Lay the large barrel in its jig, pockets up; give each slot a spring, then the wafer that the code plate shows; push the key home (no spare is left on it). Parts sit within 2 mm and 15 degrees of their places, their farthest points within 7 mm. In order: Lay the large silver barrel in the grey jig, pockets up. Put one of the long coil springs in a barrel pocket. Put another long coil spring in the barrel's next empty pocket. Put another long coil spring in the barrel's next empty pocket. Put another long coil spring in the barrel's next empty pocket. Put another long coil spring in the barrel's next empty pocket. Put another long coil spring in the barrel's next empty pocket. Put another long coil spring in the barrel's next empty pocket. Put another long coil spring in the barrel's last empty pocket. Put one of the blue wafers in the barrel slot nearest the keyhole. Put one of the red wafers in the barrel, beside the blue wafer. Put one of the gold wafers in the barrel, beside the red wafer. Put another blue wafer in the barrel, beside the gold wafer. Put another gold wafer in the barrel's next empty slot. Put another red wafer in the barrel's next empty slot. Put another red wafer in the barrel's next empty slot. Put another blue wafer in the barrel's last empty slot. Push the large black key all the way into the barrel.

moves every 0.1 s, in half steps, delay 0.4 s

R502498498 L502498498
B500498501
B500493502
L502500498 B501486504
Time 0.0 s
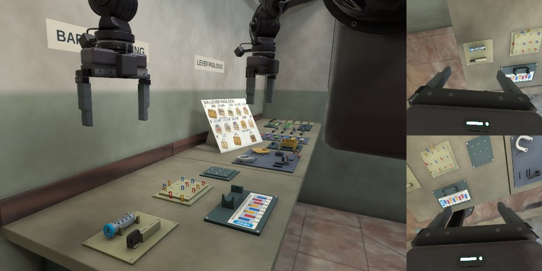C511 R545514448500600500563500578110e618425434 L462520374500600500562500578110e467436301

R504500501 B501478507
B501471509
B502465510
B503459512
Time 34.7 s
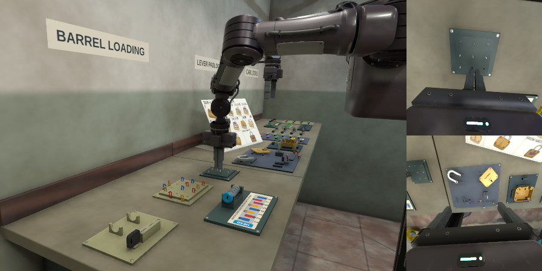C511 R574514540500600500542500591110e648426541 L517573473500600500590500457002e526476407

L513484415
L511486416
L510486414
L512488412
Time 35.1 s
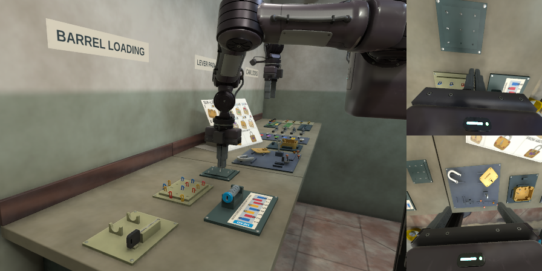C511 R574514540500600500542500591110e648426541 L519567455500600500590500457002e522470389

L512492412e517492417
L510496414e522492422
L511500420
L510504434
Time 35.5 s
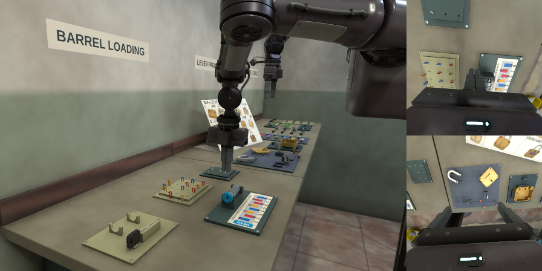C511 R574514540500600500542500591110e648426541 L521564437500600500590500457002e522468370

L506510454
L504514472
L504512489
L502508498
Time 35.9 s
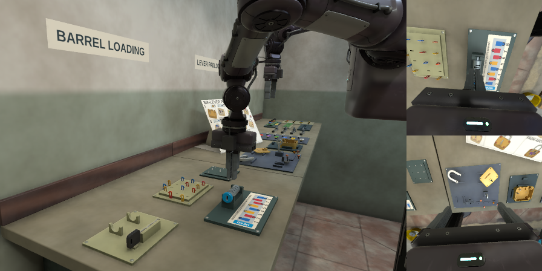C511 R574514540500600500542500591110e648426541 L524564419500600500590500457002e527467352

L500504500
L502502500
hold
hold
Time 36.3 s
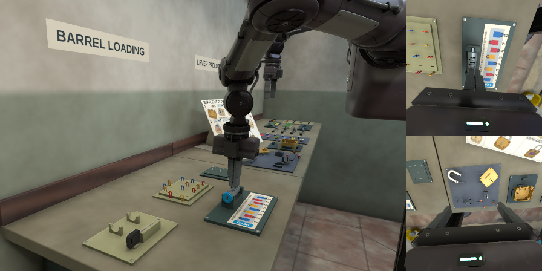C511 R574514540500600500542500591110e648426541 L524567414500600500590500457002e530469346

hold
hold
hold
L500498502
hold
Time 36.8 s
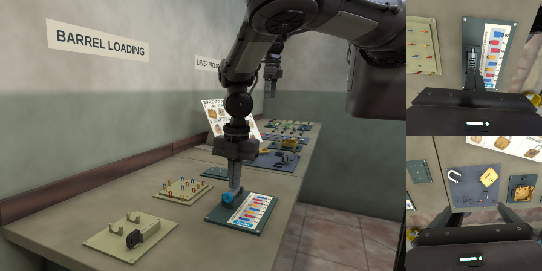C511 R574514540500600500542500591110e648426541 L524567414500600500590500457002e530469346

L502500500
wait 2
L502502500
L502504500
L502504498
L502504498
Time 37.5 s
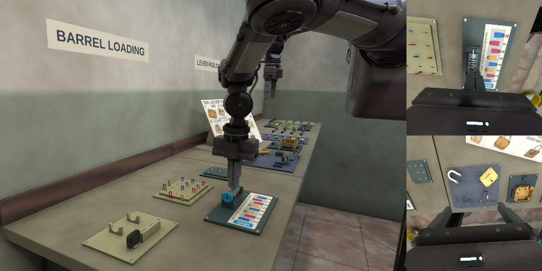C511 R574514540500600500542500591110e648426541 L524567414500600500590500457002e530469347

L502504500
L504504499
L502504500
L502504498
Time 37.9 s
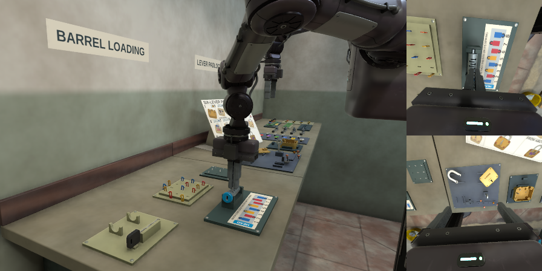C511 R574514540500600500542500591110e648426541 L524568414500600500590500457002e529470347

hold
hold
hold
L502498500500500500511
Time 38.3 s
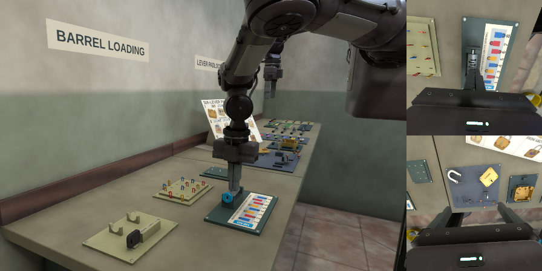C511 R574514540500600500542500591110e648426541 L524569414500600500590500457002e529470347

hold
hold
hold
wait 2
L502494498
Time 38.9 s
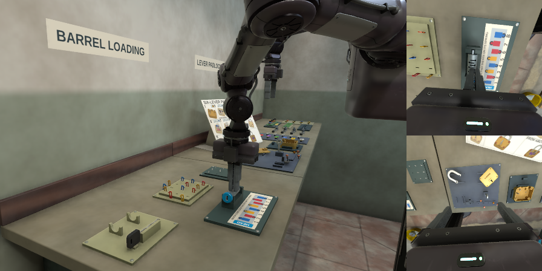C511 R574514540500600500542500591110e648426541 L524570414500600500590500457003e529470347

L502486498
L502482510
L504482530
L503486553
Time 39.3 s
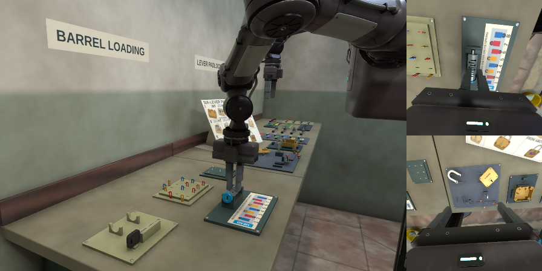C511 R574514540500600500542500591110e648426541 L524569414500600500590500457013e529470347

L503494573e471492576
L506498585e472494590
L507502589e477502593
L509506588e485510591
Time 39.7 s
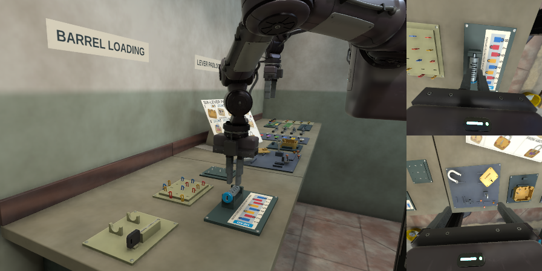C511 R574514539500600500542500591110e648426541 L525566418500600500590500457013e528469349

L506508587e491510590
L506508585
L506510585
L506514585
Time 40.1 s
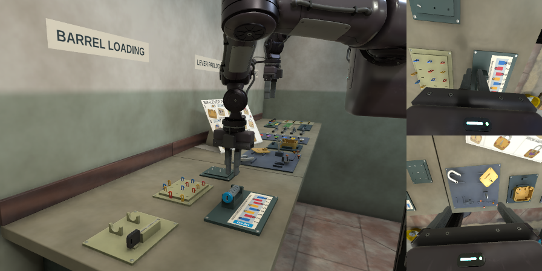C511 R574514540500600500542500591110e648425541 L525566438500600500590499457013e523468367

L504514585
L504518583
L505522579
L504522565
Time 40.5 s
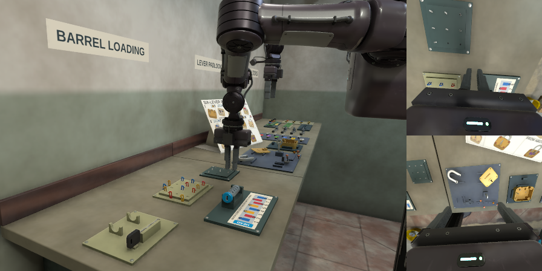C511 R574514540500600500542500591110e648426541 L526569457501600499590499457013e522471387

L503524544e523514550
L503522522e515508534
L501518506e509510512
L500512498
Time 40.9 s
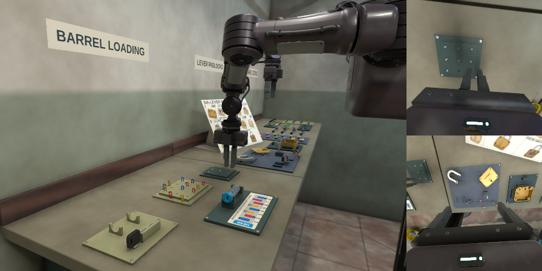C511 R574514540500600500542500591110e648426541 L527573476501600499590499457013e526475406

L501508496
L502504498
hold
R502498498 L502498498
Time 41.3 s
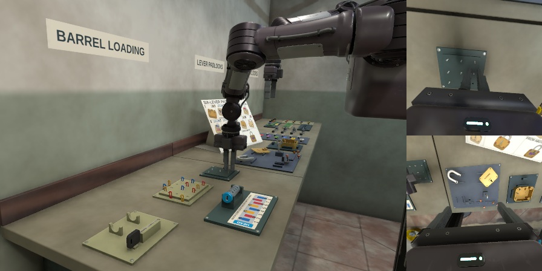C511 R574514540500600500542500591110e648426541 L527578481500600500590499457013e529478414

hold
hold
hold
hold
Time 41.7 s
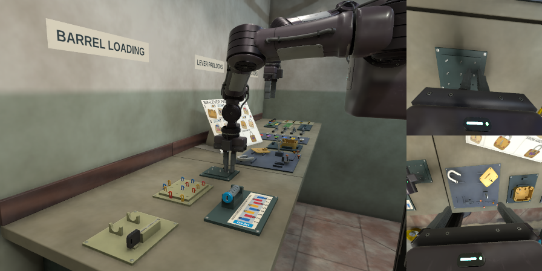C511 R574514540500600500542500591110e648426541 L527579481500600500590500457013e529479414

L501498496
hold
hold
hold
L501498496500500500487
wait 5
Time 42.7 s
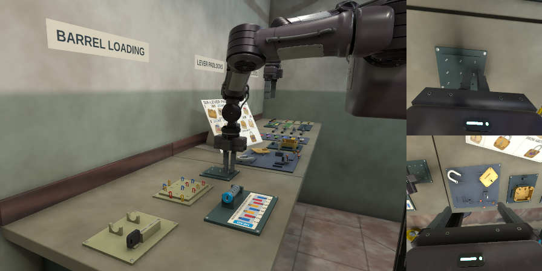C511 R574514540500600500542500591110e648426541 L527579481500600500590500457013e529479413

L502498498
L502496498
L502492498
L502486498
L499478488
L498468472
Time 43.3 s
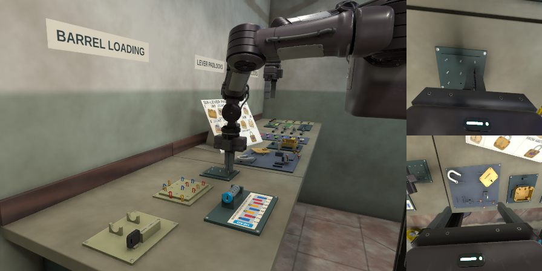C511 R574514540500600500542500591110e648426541 L527579481500600500590500457002e529479413

L497464449
L495466429
L495472417
L494476413
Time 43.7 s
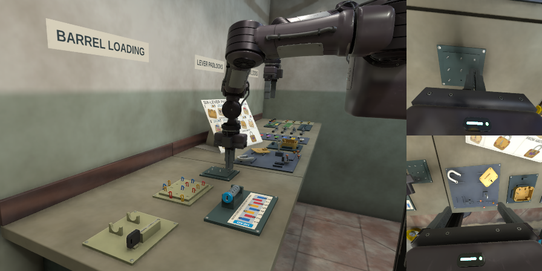C511 R574514540500600500542500591110e648426541 L527574478500600500590500457002e527476410

L494478413e487480419
L496482413e493482422
L496486413500500500500e499486418
L493488411e504488421
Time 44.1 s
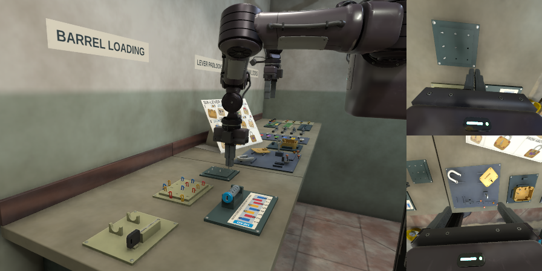C511 R574514540500600500542500591110e648426541 L526569464500600500590500457002e523473397

L493488411
L493492411
L496498413
L495498417
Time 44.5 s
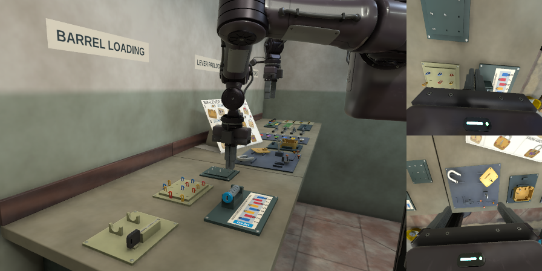C511 R574514540500600500542500591110e648426541 L524565442500600500590500457002e522468373

L495504431
L498510453
L498514474
L500512490
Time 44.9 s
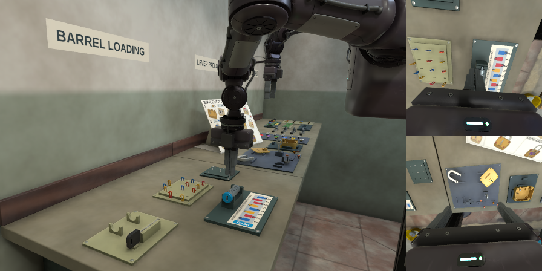C511 R574514540500600500542500591110e648426541 L523564425500600500590500457002e525468359

L502508498
L502504500
hold
hold
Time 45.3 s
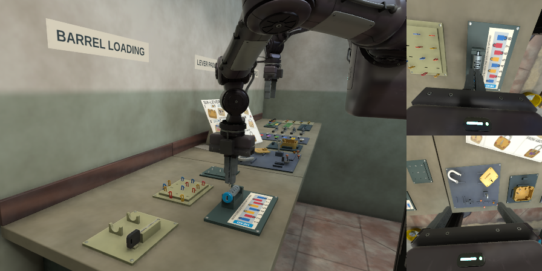C511 R574514540500600500542500591110e648426541 L522566416500600500590500457002e529469349

hold
hold
L500500500
L500500502
hold
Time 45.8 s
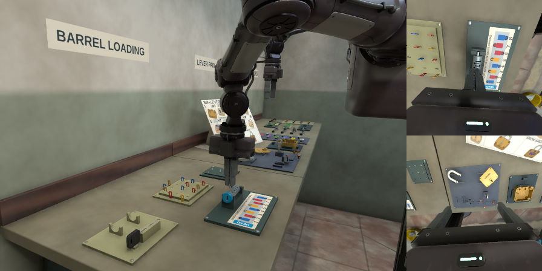C511 R574514540500600500542500591110e648426541 L522567416500600500590500457002e528469349

hold
hold
L503502497
L502504498
L502506498
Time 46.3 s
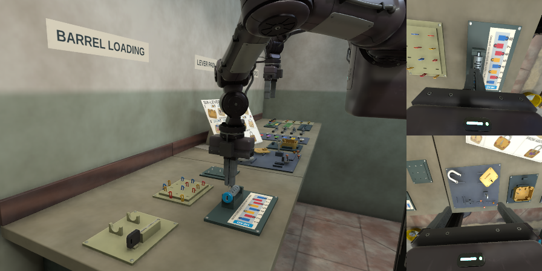C511 R574514540500600500542500591110e648426541 L522567417500600500590500457002e528470349

hold
L502504500
L502504500
L502504500
L502504500
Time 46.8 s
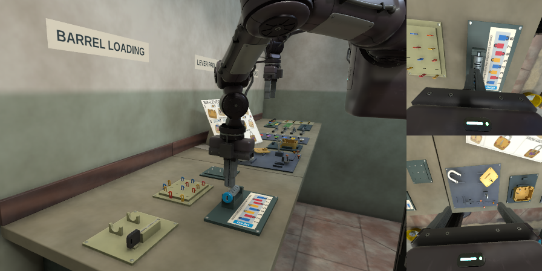C511 R574514540500600500542500591110e648426541 L522568417500600500590500457002e528470349

hold
hold
hold
L502498498500500500511
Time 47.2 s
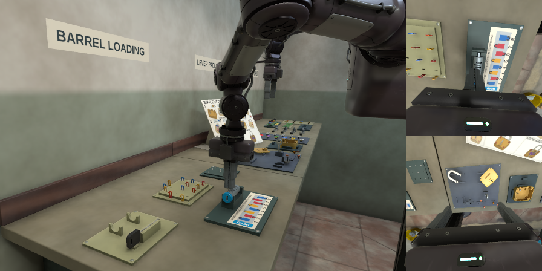C511 R574514540500600500542500591110e648426541 L522569417500600500590500457002e528470349

hold
hold
hold
hold
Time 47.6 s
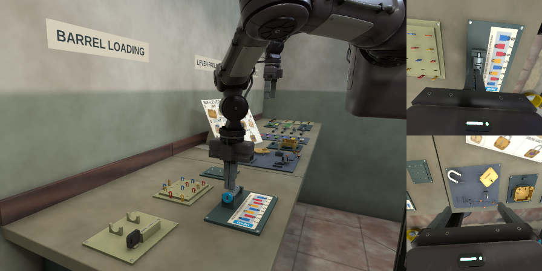C511 R574514540500600500542500591110e648426541 L522570417500600500590500457002e528471350

hold
L502494500
L502486500e499488504
L500482508
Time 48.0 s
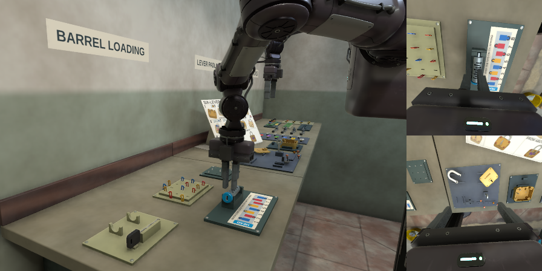C511 R574514540500600500542500591110e648426541 L522569417500600500590500457013e528471349

L497482525
L492486549
L488494570
L485500583
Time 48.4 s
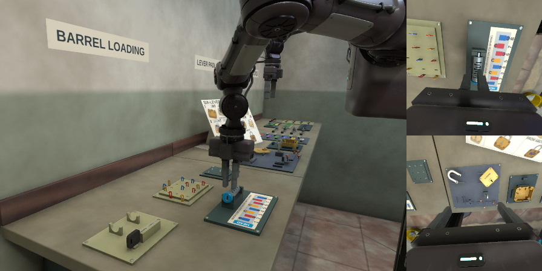C511 R574514540500600500542500591110e648426541 L522568417500600500590500457013e528469349

L486504585
L485504583
L487506581e492502588
L485508583
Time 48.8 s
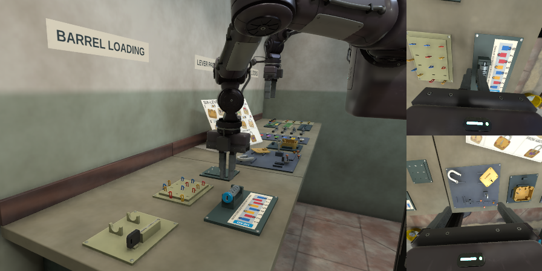C511 R574514540500600500542500591110e648426541 L520566427500600500590500457013e525468359

L485512583
L485514583
L485514581
L486518579
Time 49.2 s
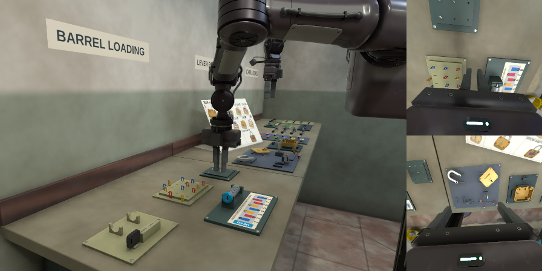C511 R574514540500600500542500591110e648425541 L516567446501600500590499457013e521469378

L485520575
L489522562
L492524541
L496524519
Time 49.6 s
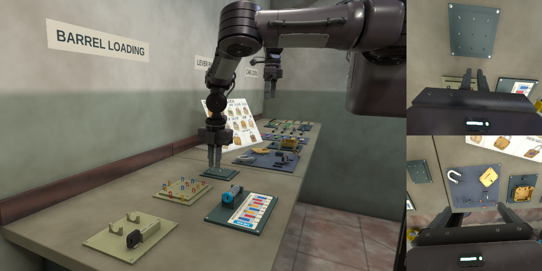C511 R574514540500600500542500591110e648425541 L512571468501600500590499457013e525474403

L497518505
L500512498
L502506498
L502502498
